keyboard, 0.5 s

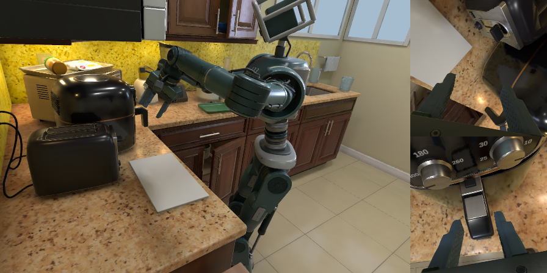R -268 375 1139, -46 82 -33, -59 0 81, 41. L -163 286 822, -45 87 19, -79 -49 38, 60. Base. Camera 549, 3 42 91, 100 -8 0

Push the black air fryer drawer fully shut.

R> a34 f61 s24 z13
